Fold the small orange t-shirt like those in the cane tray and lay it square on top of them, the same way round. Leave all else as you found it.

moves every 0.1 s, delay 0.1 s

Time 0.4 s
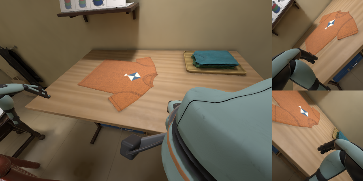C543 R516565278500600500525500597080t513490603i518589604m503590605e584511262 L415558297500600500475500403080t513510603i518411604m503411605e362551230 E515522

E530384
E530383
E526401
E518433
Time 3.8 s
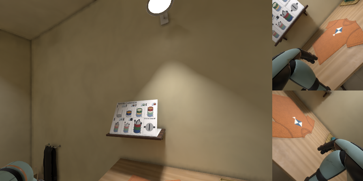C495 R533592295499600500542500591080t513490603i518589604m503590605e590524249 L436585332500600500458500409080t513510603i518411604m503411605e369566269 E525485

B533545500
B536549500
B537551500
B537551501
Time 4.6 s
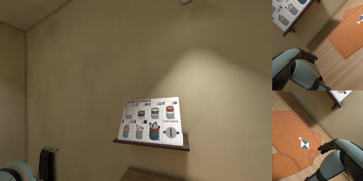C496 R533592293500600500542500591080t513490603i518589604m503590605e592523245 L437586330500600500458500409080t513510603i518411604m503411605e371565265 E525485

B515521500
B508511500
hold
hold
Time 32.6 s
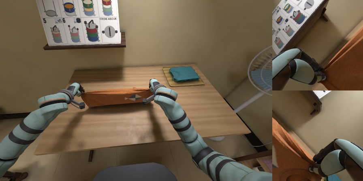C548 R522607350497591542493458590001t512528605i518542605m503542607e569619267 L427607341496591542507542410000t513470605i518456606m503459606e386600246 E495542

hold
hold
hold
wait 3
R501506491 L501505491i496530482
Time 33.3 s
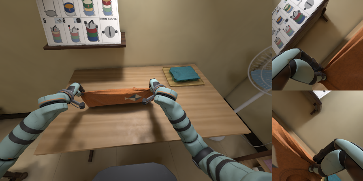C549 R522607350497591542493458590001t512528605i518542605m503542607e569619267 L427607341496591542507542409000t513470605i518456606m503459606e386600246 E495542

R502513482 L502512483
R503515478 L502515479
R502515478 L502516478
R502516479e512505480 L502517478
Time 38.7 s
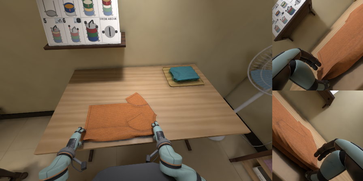C548 R526644303497591542493458590037t513514605i518564605m503564605e588620218 L431644295496591542507542410037t512486604i518436605m504436605e392604195 E495542

hold
L501498500
R501497499 L501497499
R501495498 L501494498
R501492497 L500491497
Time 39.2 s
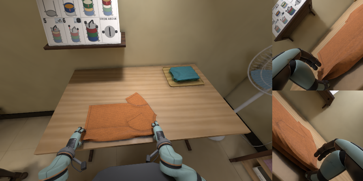C548 R526643303497591542493458590037t513514605i518564605m503564605e588620218 L431643295496591542507542410037t512486604i518436605m504436605e392604194 E495542

R501486497 L500487496
R501482497 L501482497
R500478498e499500502 L501478498
R500475499e497502504 L501475500e500499499
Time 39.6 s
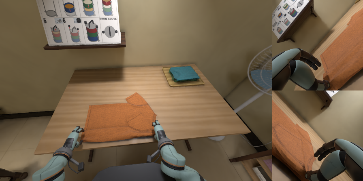C548 R526637302497591542493458590037t513514605i518564605m503564605e587620217 L431637294496591542507542410037t512486604i518436605m504436605e391602194 E495542

R500473503 L501477502e541523480
R500474505 L500487502e558531474
R501482503 L499494500e534515486
L500498500501500500500
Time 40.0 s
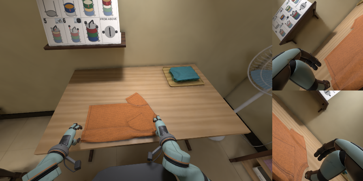C548 R526627303497591542493458590037t513514605i518564605m503564605e584622219 L431630294497591542507542409037t512486604i518436605m504436605e403609188 E495542

hold
hold
hold
hold
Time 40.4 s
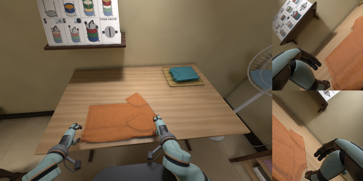C548 R526626303497591542493458590037t513514605i518564605m503564605e584622220 L431630294497591542507542410037t512486604i518436605m504436605e406609187 E495542

Le505502499
Le513505496
Rt500502500i500499500m500499500 Lt500499500i500501500m500501500e520508495
R501500500498500500500t500508500i500494500m500493500 L499499502497498501500t500494500i500507500m500507500e558521497
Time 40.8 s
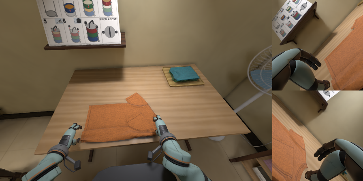C548 R526626303497591542493458590037t513514605i518564605m503564605e584622220 L430630294497591542507542410037t512486604i518436605m504436605e408610186 E495542

R501502499495500500500t500512500i500488500m500488500 L499500502494499500500t500488500i500512500m500512500e604529505
R501503498492500500500t500508499i500496500m500498500 L502502500493501499500t501493499i500505499m500502499e595520514
R501504498492500499500t500501500m500499500 L503503500493501500500t500501500i500502500m500501500
R500504499493500499500t500503500i500497500m500496500 L501503500493500500500t500498500i500503500m500504500
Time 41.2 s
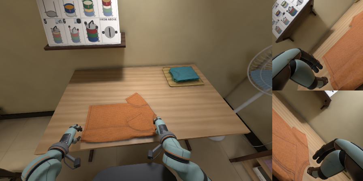C548 R526628303497594534492466594020t513524604i518556605m503557605e581623220 L430631294498594535508535407020t513477604i518445605m504443605e440619188 E495542

R499505499492500499500t501510497i500491498m500494499 L499503499492500499500m500504500e495505511
R499505498492500499500t500499500i500499500m500499500 L499503500492500499500m500505500e490506511
R500505498493500499500t500500499i500499500m500499500 L500504500492500500500t500495499i500505499m500502499e489505511
R501506498493500500500t501511496i499493498m501495498 L501504500492500500500t502481493i499513495m500507497e490504511
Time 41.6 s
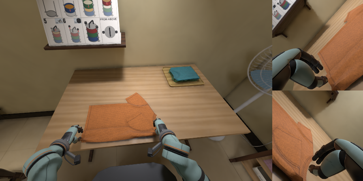C548 R526631302498597523492476597013t513527604i518553605m503554605e577624221 L431633294498597524508524403016t513476604i518448605m504447605e441622193 E495542

R501507498492500500500t500500501i500499500m500498500 L501504500493499499500t500498500i500499500m500501500e491504511
R500507498492500499500t501509498i500494498m500497499 L500505500493499499500t501493498i500504499m500503500e491504510
R500507499493500499500t499493502i501504501m500502501e494502506 L500506499492500500500t499508503i501493502m500497502e491504511
R500508498494500499500t499495501i500503501e500500505 L500507498494500500500e490501506
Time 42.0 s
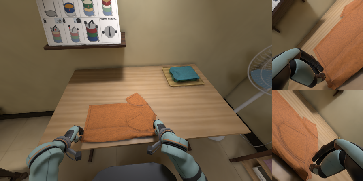C548 R526634301499599512492488599005t513532603i518549604m503551604e573625221 L431636294499599512509512401003t513467602i517453604m504450604e437623198 E495542

R501510497496500500500t499494502m500501501 L500508497496500500500e489499499
R501510497497500500500 L501508496e489498496
R500509497498500500500 L501508496498500499500e489497495
R500508498499500500500 L500507496e490497495
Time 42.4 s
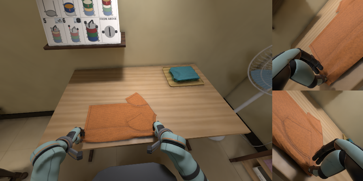C548 R527639299500600506492494599013t512526605i517552605m503552605e573625222 L431640292499600507509507401012t513473604i518448605m504448605e432623198 E495542

R500506498 L500505496499500500500e489496494
R500505497 L500505497e489497495
R501505496 L501504497e489496495
R501505496 L501503497
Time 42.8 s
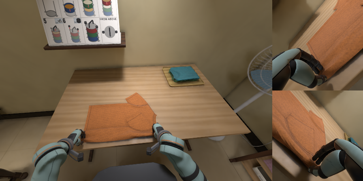C548 R527642299500600505492495600013t512526605i517552605m503552605e575625221 L431643291499600505509505401013t513473604i518448605m504448605e428622196 E495542

R501504497 L500502497
R501503497 L500502498
R500502497 L500502498
R500501498
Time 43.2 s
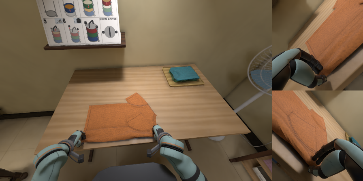C548 R527645297500600506492494600013t512526605i517552605m503552605e577624220 L431645290499600505509505401013t513473604i518448605m504448605e426621194 E495542

R500501499 L501500499
L501500499
R500500500
L500499500
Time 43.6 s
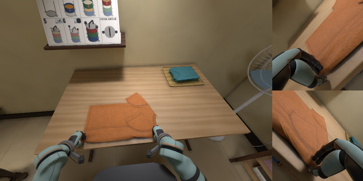C548 R527645297500600505492495600013t512526605i517552605m503552605e577624219 L431645290499600505509505401013t513473604i518448605m504448605e426620194 E495542

hold
R500497500 L500498500
R500494500 L500495501
R499490500 L500491502
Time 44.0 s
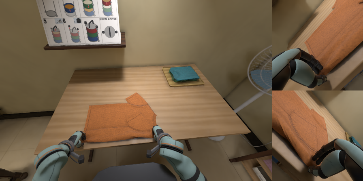C548 R527645297500600505492495600013t512526605i517552605m503552605e577624219 L431645290499600505509505401013t513473604i518448605m504448605e426620194 E495542

R499486500 L500488503
R499482500e493503507 L500484504
R498479500e492503509 L500481505
R498485500e492502506 L500486504
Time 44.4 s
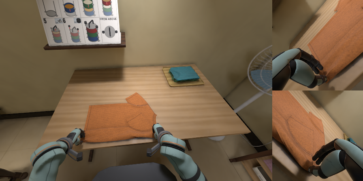C548 R526639297499600505492495600013t512526605i517552605m503552605e575625220 L431639291499600505509505401013t513473604i518448605m504448605e426622197 E495542

R499493500
L500498499
hold
hold
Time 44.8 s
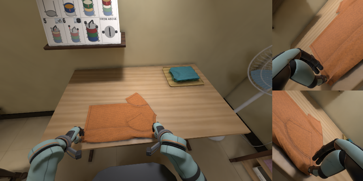C548 R526636297500600505492495600013t512526605i517552605m503552605e573625222 L431637292499600505509505401013t513473604i518448605m504448605e426623199 E495542

R489499500e496502509 L500498503
R474499501e491504521 L499498508
R468500502e488504526 L499498511
R468500501e484503519 L499497511
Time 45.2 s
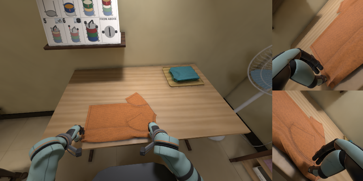C548 R518636298500600506492494600013t512526605i517552605m503552605e571626226 L431637294499600505509505401013t513473604i518448605m504448605e426623202 E495542

R473500500e481502511 L499497511499500500500
R478500499e483501506 L499497511
R483501499e487500504 L499497510
R488502499 L499497510
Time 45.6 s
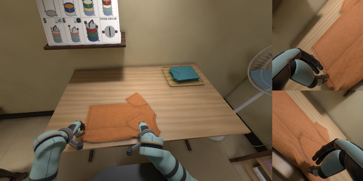C548 R507637298500600505492495600013t512526605i517552605m503552605e563627232 L430636299500600504509504400013t513473604i518448605m504448605e426625208 E495542

R494504499 L499497510
R498505498 L499497511
R500506497 L500497511499500500500e495501514
R500507496 L500497510e491500513
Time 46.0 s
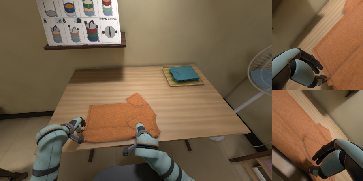C548 R504640297500600505492495600013t512526605i517552605m503552605e562627232 L429636304500600504509504400013t513473604i518448605m504448605e426625214 E495542

R500507496 L499497510e492499512
R501506497 L499497510
R501504497 L499497510
R501503496 L499497510500500500500
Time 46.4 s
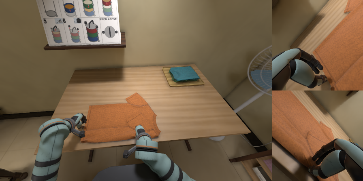C548 R504643296500600505492495600013t512526605i517552605m503552605e564627232 L429636309500600503509503400013t513473604i518448605m504448605e423625219 E495542

R501503496 L499497510
R501503497 L499497510
R500502497 L499497510499500500500
R500501497 L499497511
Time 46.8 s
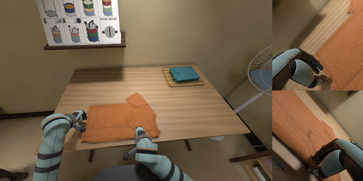C548 R504645295500600505492495600013t512526605i517552605m503552605e566627231 L428635314500600502509502400013t513473604i518448605m504448605e422625225 E495542

L499497511
R501500499 L499496510
R501498500 L500497510
R500495501 L500497510500500500500
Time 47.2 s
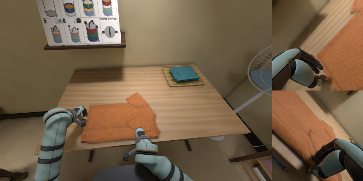C548 R504646295500600505492495600013t512526605i517552605m503552605e566627231 L428634319500600501509501400013t513473604i518448605m504448605e422625230 E495542

R500491502 L499497510
R500486503 L499497510
R500482505e489501505 L499497510499500500500
R500479506e486501507 L499497510
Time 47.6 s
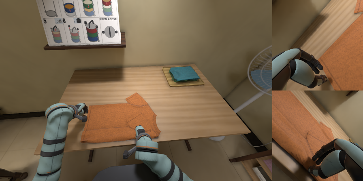C548 R504641296500600505492495600013t512526605i517552605m503552605e564627231 L427634324500600501509501400013t513473604i518448605m504448605e422624235 E495542

R500483505 L499498507
R500492501
L501498499
hold
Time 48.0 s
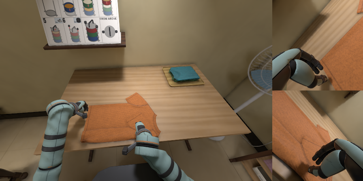C549 R504636298500600505492495600013t512526605i517552605m503552605e560627232 L427633326500600500509500400013t513473604i518448605m504448605e422624238 E495542

hold
hold
R500495516499500500500t500497500i500504500m500504500 L500499503t500504500i500496500m500496500
R499490533t500492500i500508500m500509500e489498532 L500500507t500509500i500492500m500492500
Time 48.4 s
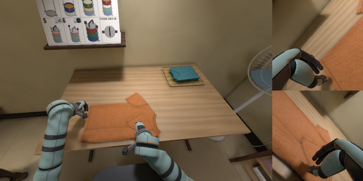C548 R504636299500600505492495600013t512526605i517552605m503552605e559627232 L427633326500600500509500400013t513473604i518448605m504448605e422624239 E495542

R498489538499500500500m500508500e496496544 L499500509t500508500
R499491538499500500500e502493547 L499500509
R499491537499500500500e506490548 L500500507
R499492535499500500500e509487547 L501499507
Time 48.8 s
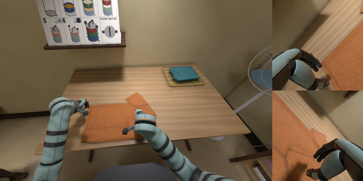C549 R503632315500600503492497600029t512519605i517560605m503560605e557626249 L426634330500600500509500400028t512481604i518440605m504440605e421623241 E495542

R499493534499500500500e511484546 L500499507
R499494534e513481545 L499500508
R499496534499500500500e512479540 L499500508
R499497533e505481531 L500499508
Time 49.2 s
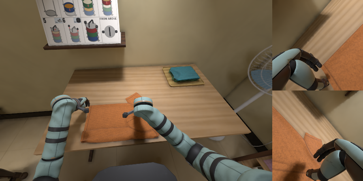C549 R502630331501600501492499600029t512518605i517560605m503560605e561619269 L426635334500600500509500400029t512482604i518440605m504440605e421622244 E495542

R499497532e501484524 L500500507
R499498531500500501500e499486521 L500500507
R499500530e498486520 L500500508
R499501530e498485519 L500500508
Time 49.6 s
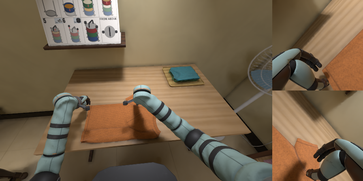C549 R502630345500600499492501600029t512518605i517560605m503561605e562611281 L426636338500600500509500400029t512482604i518440605m504440605e420621247 E495542

R499502529 L500500507
R499503528 L500499507
R499504528 L500499508
R499505528 L499500508
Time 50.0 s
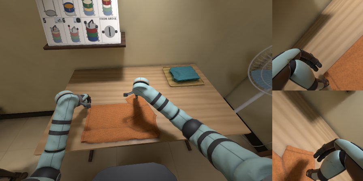C549 R501632359500600499492501600029t512518605i517560605m503561605e560605288 L426636341500600500509500400029t512482604i518440605m504440605e420620250 E495542

R499506527 L499500508
R499507526 L500500508
R499509525e491481515 L500500507
R499509522e490481514 L500499506
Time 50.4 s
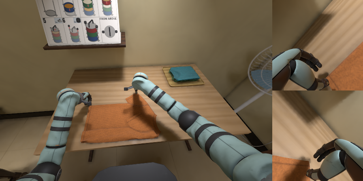C549 R500635371500600499492501600029t512518605i517560605m503561605e556598295 L425637345500600500509500400029t512482604i518440605m504440605e420618253 E495542

R500505514e493488508 L500498504
hold
hold
hold
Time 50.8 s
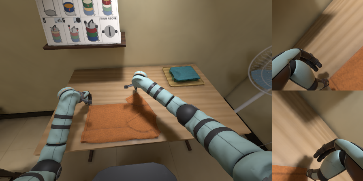C549 R500637376500600500492500600029t512518605i517560605m503561605e554593298 L425637347500600500509500400029t512482604i518440605m504440605e420618254 E495542

hold
L501499499
hold
R500498498 L501499498
hold
L501498499
